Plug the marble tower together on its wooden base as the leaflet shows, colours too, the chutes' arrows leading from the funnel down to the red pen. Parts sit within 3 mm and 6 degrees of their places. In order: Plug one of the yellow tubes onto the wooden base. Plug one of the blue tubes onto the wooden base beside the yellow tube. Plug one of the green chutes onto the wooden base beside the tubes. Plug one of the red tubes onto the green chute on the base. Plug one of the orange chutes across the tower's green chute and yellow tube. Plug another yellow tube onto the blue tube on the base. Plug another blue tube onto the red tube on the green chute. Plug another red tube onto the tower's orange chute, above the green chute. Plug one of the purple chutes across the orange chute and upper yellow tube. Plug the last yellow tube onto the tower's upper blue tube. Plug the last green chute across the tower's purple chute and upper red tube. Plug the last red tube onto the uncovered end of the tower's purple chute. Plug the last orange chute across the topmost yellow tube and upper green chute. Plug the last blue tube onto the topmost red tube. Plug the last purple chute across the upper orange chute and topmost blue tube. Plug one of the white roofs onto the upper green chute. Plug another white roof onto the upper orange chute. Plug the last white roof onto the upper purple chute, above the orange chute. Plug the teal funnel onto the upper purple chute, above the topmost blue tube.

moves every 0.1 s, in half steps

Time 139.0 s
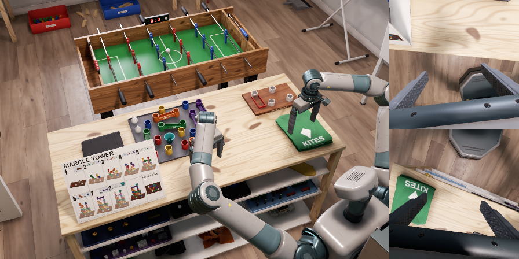C546 R613830567500600500417500444128e697780563 L505853533500600500583500556128e503800449

R502498499 L502498499
R502496499 L502496499
R502490499e496494502 L502490499e500494504
R501480497e496482502 L502480499e500482504
R503468496e496470502 L502468499e500470504
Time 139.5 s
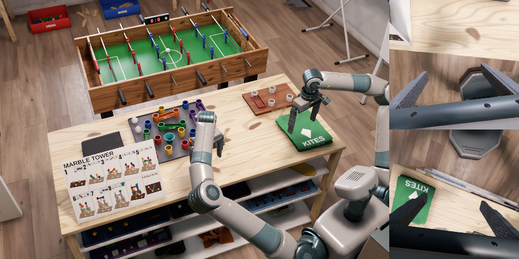C546 R613829567500600500417500444128e697779563 L505852533500600500583500556128e503799449

R503458496e496460502 L503458496e500462504
R504450498e496456502 L503448496e500454504
R502440499e494450501 L502438499e501450506
R502434499e494448501 L502434499e504446507
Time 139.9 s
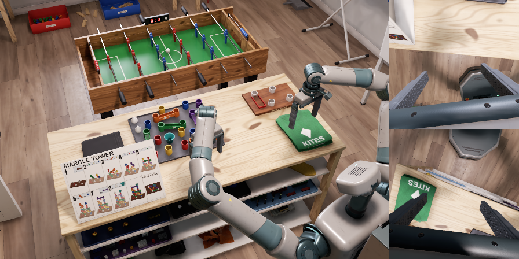C546 R613821566500600500417500444128e697771562 L505844533500600500583500556128e503791449

R502438499e494448501 L502438499e502448508
R502444499e495450503 L501444497e501450506
R502448499e496450502 L502446499e500450504
R502448499e495450503 L502446499e500450504
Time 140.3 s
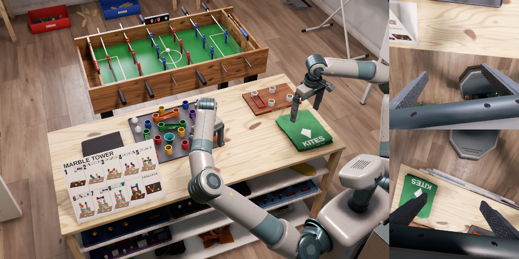C546 R613811567500600500417500444128e696762562 L505834533500600500583500556128e503782449

R502446499e496450502 L502444499e501450506
R503448496e496450502 L501446497e500450504
R501448497e497452504 L501450497e500452504
R501448497e495450503 L502448499e500450504
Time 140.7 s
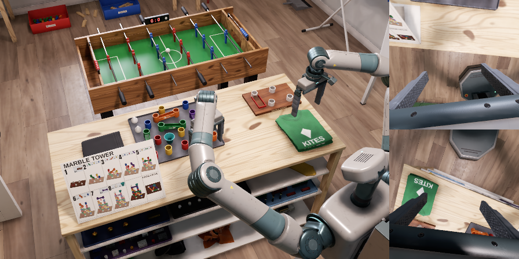C546 R613802566500600500417500444128e696753562 L505825533500600500583500556128e503773449

R502448499e495450504 L502448499e500450504
R502446499e496448502 L502444499e501448506
R504446498e497450504 L504446498e500450504
R504444498e496450502 L504444498e500450504
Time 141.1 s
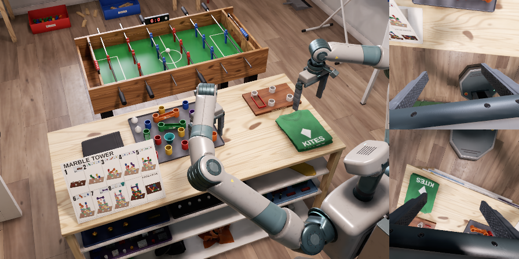C546 R613793567500600500417500444128e696744562 L505816533500600500583500556128e503764449

R504446498e496450502 L504446498e500452504
R502446499e495450503 L501446497e501452506
R502450499e495452503 L501448497e500452504
R501448497e495452503 L502448499e501452506
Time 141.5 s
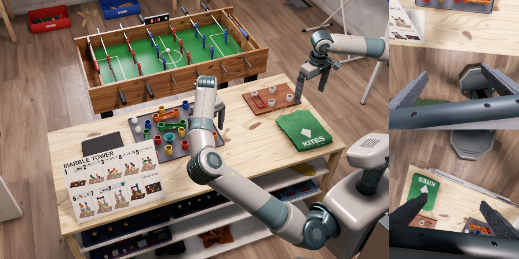C546 R613784567500600500417500444128e696735562 L505807533500600500583500556128e503755449

R502450499e495452503 L502448499e501452506
R502448499e495452503 L502448499e501452506
R504450498e497452504 L502450499e500452504
R503446496e495450503 L504446498e500450504
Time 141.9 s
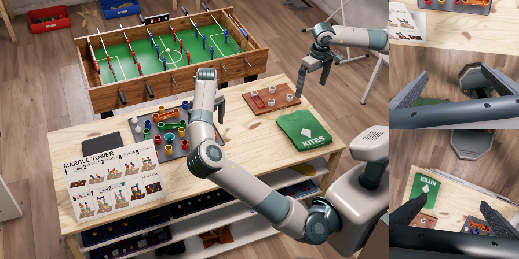C546 R613775567500600500417500444128e696726562 L505798533500600500583500556128e503746449

R503446496e495450503 L504446498e500450504
R502446499e495450503 L503446496e500450504
R502448499e495450503 L501448497e498452505
R502452499e495450504 L501452497e498452505
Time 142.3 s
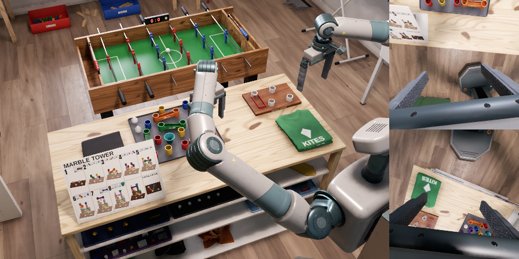C546 R613766567500600500417500444128e696717562 L505789533500600500583500556128e503737449

R502460499e498452505 L502458499e496454506
R504470498e498466505 L502470499e498466505
R504482498e497480504 L504480498e498480505
hold
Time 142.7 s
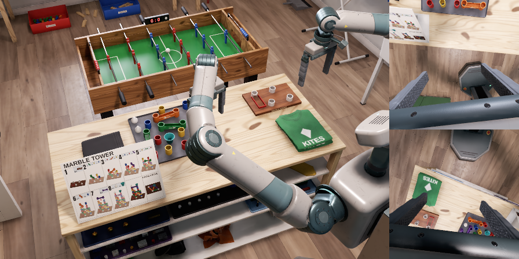C546 R613761567500600500417500444128e697710563 L505784533500600500583500556128e503731449

R501494497
R501496497 L502496499
hold
hold
hold
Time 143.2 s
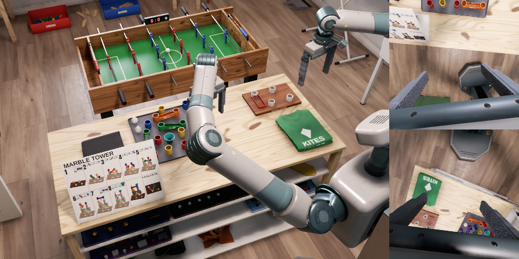C546 R613761567500600500417500444128e697710563 L505783533500600500583500556128e503730449

B501500502
B505500508
B511501518
B517502529
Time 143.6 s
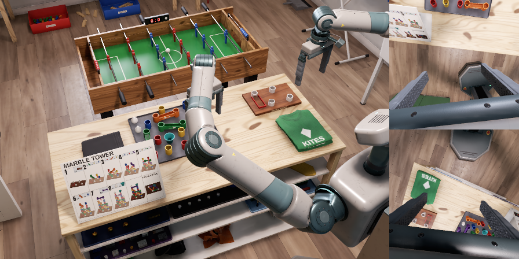C546 R608760567500600500419500442128e693710565 L501783530500600500581500559128e502730447

B523503539
B529503548
B534504557
B538505565
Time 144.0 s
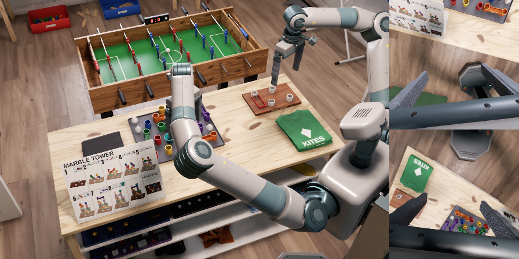C546 R581761570500600500428500430128e668710579 L480783517500600500572500570128e494730436

B542506571
B545507576
B547508580
B549508583
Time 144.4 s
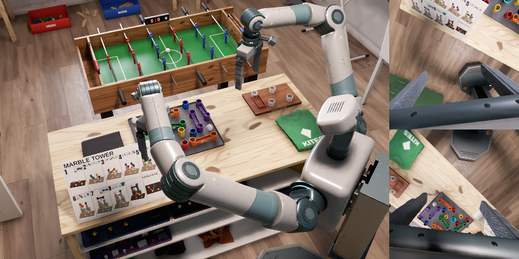C546 R541761565500600500445500416128e625710592 L454783492500600500554500584128e486730416

B550508585
B549508585
B548508583
B547507580
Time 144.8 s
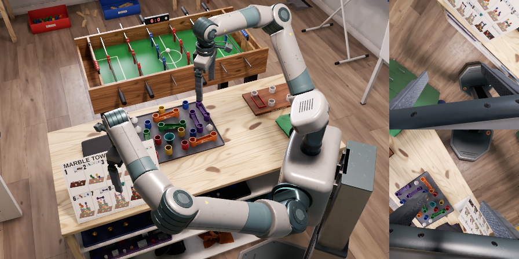C546 R499761549500600500467500406128e575710596 L433783457500600500533500594128e482730392

B545506577
B541506571
B537505564
B533504556
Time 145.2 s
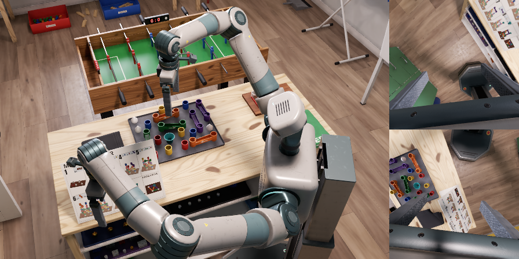C546 R469761530501600500486500401128e532710591 L422784426500600500513500599128e484730371

B529503549
B523503539
B517502529
B510501518
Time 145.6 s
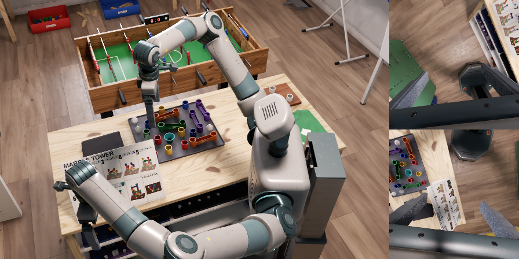C546 R455761517501600500497500400128e509710583 L419784409500600500503500600128e487730359

B505500508
hold
hold
hold
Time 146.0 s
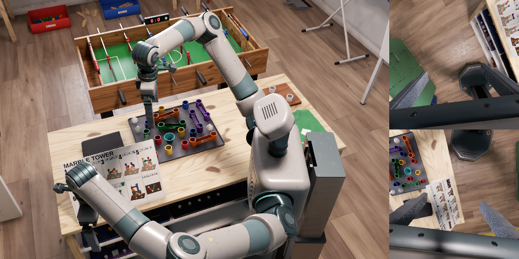C546 R455760516500600500497500400128e506710582 L420783409500600500502500600128e487730358

hold
hold
hold
hold
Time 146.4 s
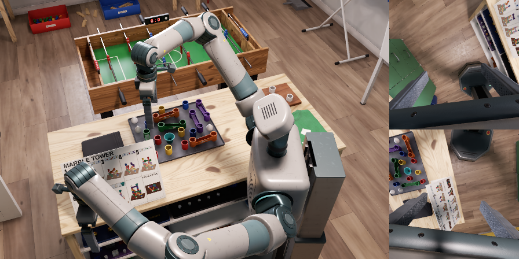C546 R454761516500600500497500400128e506710582 L419783408500600500502500600128e487730358

hold
R504488505500502500500
R503480512500504500500
R507490532500514500500
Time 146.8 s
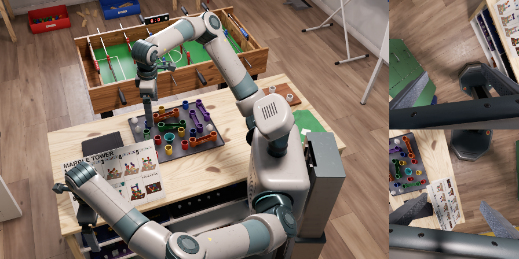C546 R454759517500600500496500400128e506710582 L419783408500600500502500600128e487730358

R511514555500524500500
R515552582500536500500e529526568
R520582599500542500500e536540587
R521606612500546500500e538552597
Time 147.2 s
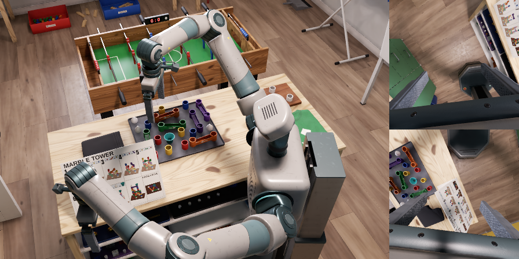C546 R457768531500600500475500403128e511713592 L419783408500600500502500600128e487730358

R522614614500548500500e537562600
R521618612500548500500e533576600
R520618610500548500460e527594600
R519620608500548500460 L502500499
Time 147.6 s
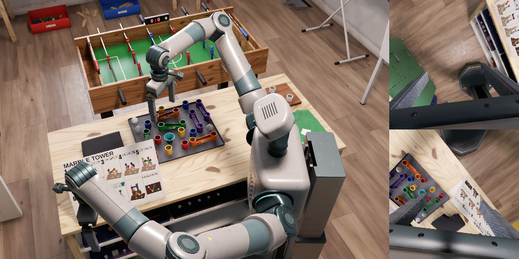C546 R461789550500600499449500414111e519726610 L419783409500600500502500600128e487730358

R520620610500548500460e529612592
R522618609500548500460e535616585
R522618609502548499467e542614577
R522618609502548499500e548620570
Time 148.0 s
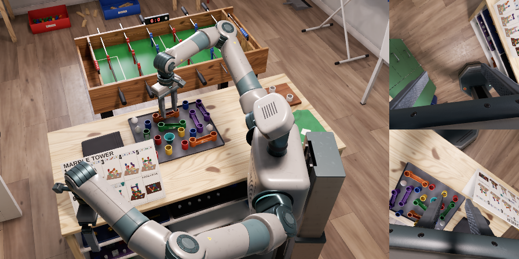C546 R465810569500600499426500433053e526746626 L419783409500600500502500600128e487730358

R520618610503548501500e553620563
R519618608501548502500e561620557
R519618608501548502500e562614545
R521618608502548499500
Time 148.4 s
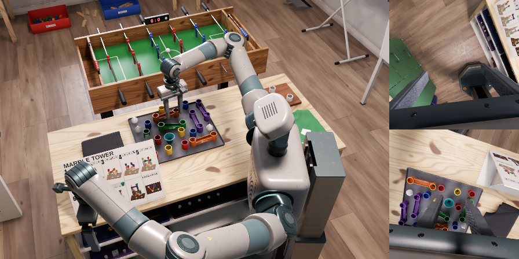C546 R468831588500600499410499457053e537767636 L419783409500600500502500600128e487730358

R521618608502548499500
R521616608503548501500
R520618610503548501500
R520618610503548501500
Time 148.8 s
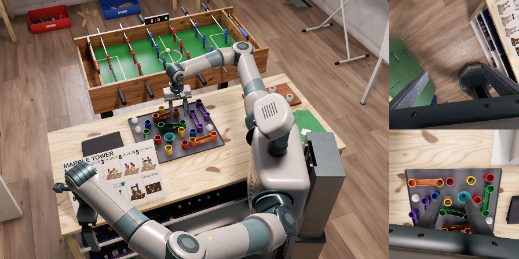C546 R472852607500600499401500484053e549782640 L419783409500600500502500600128e487730358

R519618607501546502500
R518616596501542502500
R515608582501536502500
R510586557503526501500
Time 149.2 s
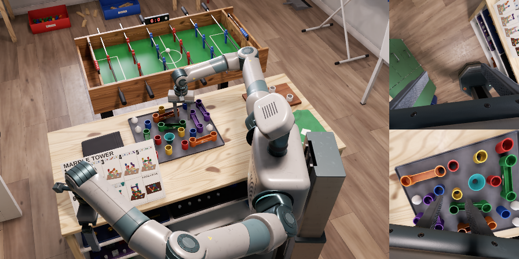C546 R476872623500600499400500509053e558790641 L419783409500600500502500600128e487731359

R507562532503514501500
R502532513
hold
hold
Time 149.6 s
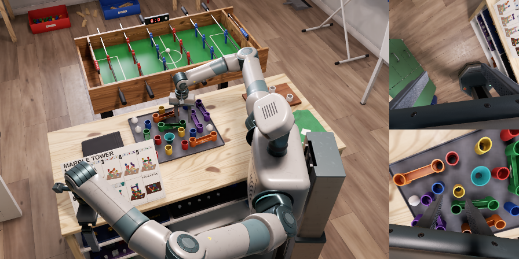C546 R476878626500600500401500513053e558790641 L419783409500600500502500600128e487731359

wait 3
R503496496
R503494496
hold
R503496496
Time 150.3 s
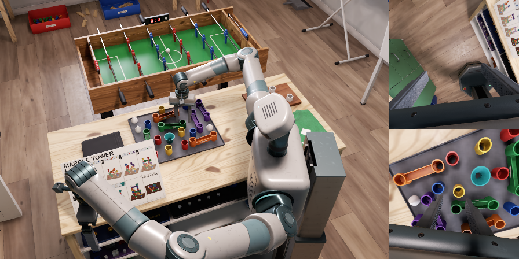C546 R476878626500600500401500513053e558790641 L419783409500600500502500600128e487731359

hold
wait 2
R498510496
R493526495
R487552491500502500500
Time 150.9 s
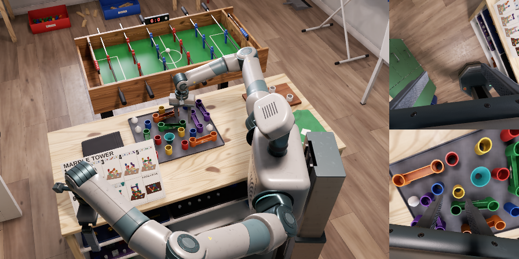C546 R476880626500600500401500513053e557790641 L419783409500600500502500600128e487730359

R481572489e446496495 Le495500504
R484584490
R491586491
R499576494
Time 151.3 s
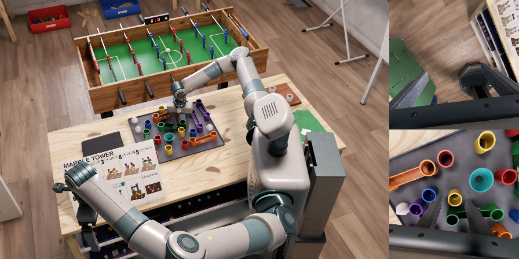C546 R473893624501600500401501514053e548790640 L419783409500600500502500600128e487730359

R501550497
R501528497
R501514497501500502460
R502504499501500502460
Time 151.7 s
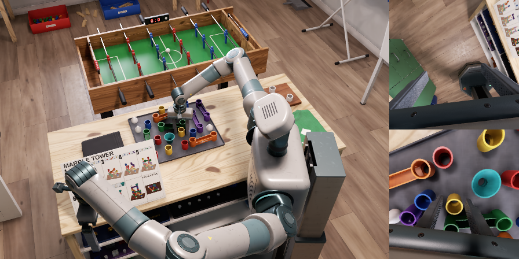C546 R473900624500600500401500513046e545791639 L419783409500600500502500600128e487730359

R502500499500500500460
R502498499500500500490
R502496499500500500490
R502482499500500500490
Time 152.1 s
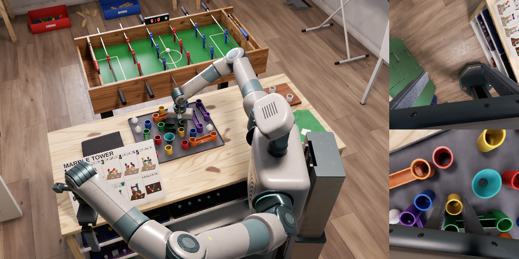C546 R473901624500600500401500513034e545791639 L419783409500600500502500600128e487730359

R502460499
R504428500
R511408504500502500500
R534408519500512500500
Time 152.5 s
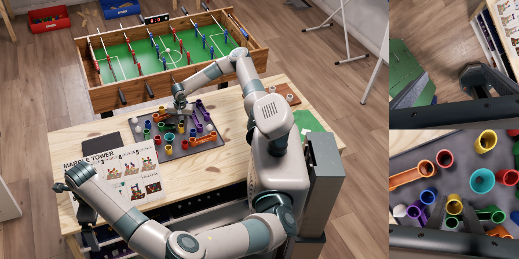C546 R473891625500600500401500514034e550790640 L419783409500600500502500600128e487730359

R566422539500522500500
R601448566500536500500
R627468583500544500500
R641486594499550498500
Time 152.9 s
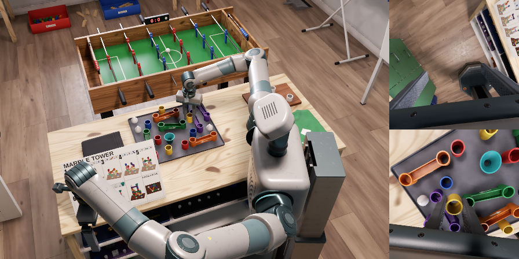C546 R487881634499600500405499531034e571792640 L419783409500600500502500600128e487730359

R647494595501552497500
R647496595501552497500
R645496596502552499500e630516466
R647496595502552499500e621516461
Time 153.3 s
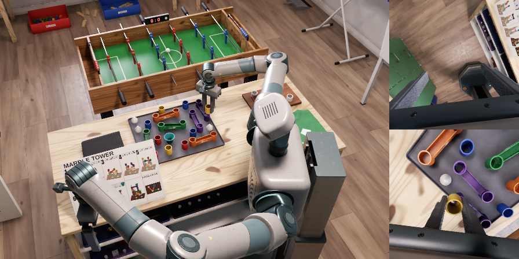C546 R513880650500600500419500558034e595795635 L419783409500600500502500600128e486730359

R647498595502554499500e605518460
R647498595502552499500e595512458
R645498596500552500500e583508460
R645496596500552500500e569504464
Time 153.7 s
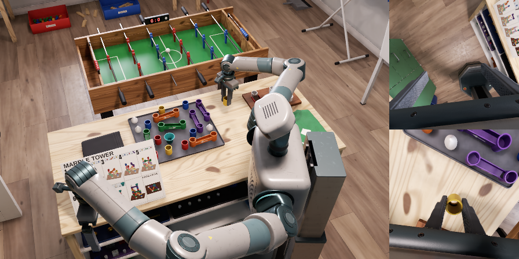C546 R538880666499600500441500581034e613798627 L419783409500600500502500600128e486730359

R645496596502552499500e559504467
R645496596502552499500e547502473
R647496595501552497500e534500479
R647498595501552497500e523500484
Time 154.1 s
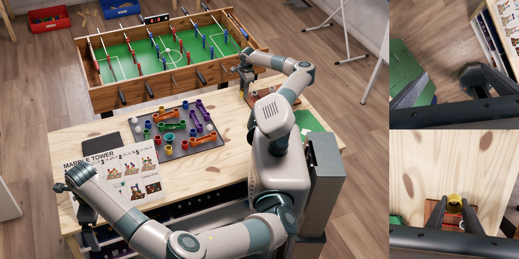C546 R564880682499600499469501595034e622798622 L419783409500600500502500600128e486731359

R645496596502552499500e512504492
R643498597502552499500e496504502
R643498597502552499500e481506511
R636506592504548498500e468508520
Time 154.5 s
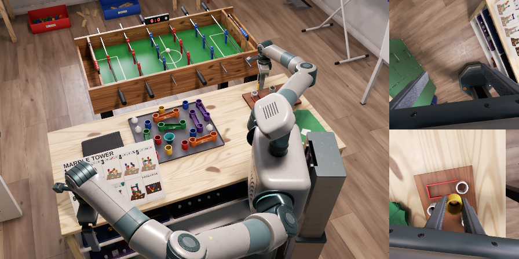C546 R589880698499600498500502600034e622799621 L419783409500600500502500600128e486731359

R623512583504544498500e453514527
R592522562503532496500
R560528540503522496500
R528522520
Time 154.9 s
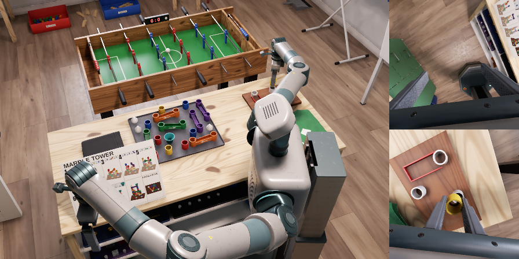C546 R607883709499600499522501598034e615802626 L419783409500600500502500600128e486731359

hold
hold
hold
R501498497
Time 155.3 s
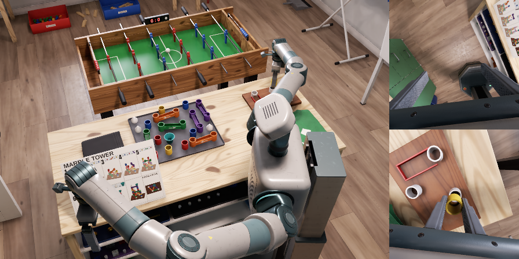C546 R608885710500600500523500597034e614803626 L419783409500600500502500600128e486731359

hold
R498502501
R497506504
R498512505
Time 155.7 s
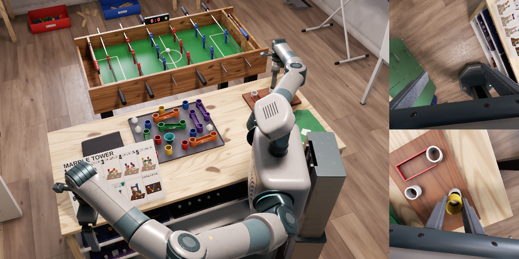C546 R608886710500600500523500597034e613803627 L419783409500600500502500600128e486731359

R499518503
R500522500
R501524497
R504522498
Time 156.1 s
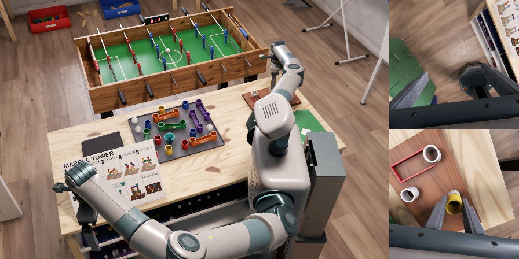C546 R608890711500600500523500597034e611805627 L419783409500600500502500600128e486731359

R504518498
R502510499
R501504497
hold
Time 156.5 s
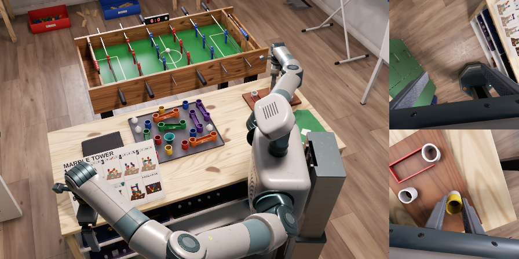C546 R608892711500600500523500597034e610807628 L419783409500600500502500600128e486731359

hold
hold
R502500499499500503520
hold
R502498499
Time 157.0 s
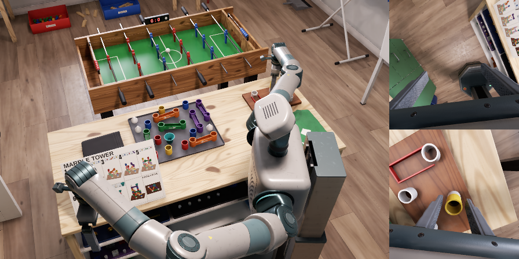C546 R608892711499600500523501597054e609807628 L419783409500600500502500600128e486731359

R501492497
R501480497
R503464496
R501438497
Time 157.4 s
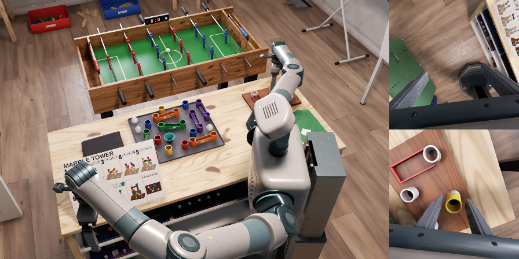C546 R608888711499600500523500597054e610806628 L419783409500600500502500600128e486731359

R497416495
R475412490
R447426482e522466494
R404452471500500500500
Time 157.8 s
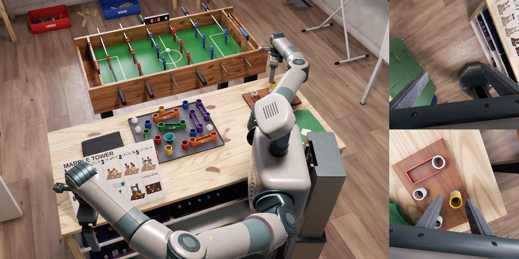C546 R602875709499600500523500597054e615797626 L419783409500600500502500600128e486731359

R372474462
R352494456
R345504455500500500500e473502513
R344508454e460508519
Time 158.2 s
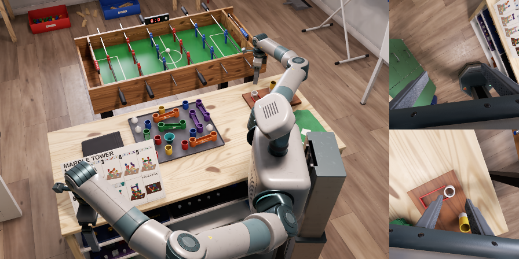C546 R577874703500600500524500597054e614795627 L419783409500600500502500600128e486730359

R341508453e448508525
R341510453e438504528
R343510452e430502530
R344510454e423500529
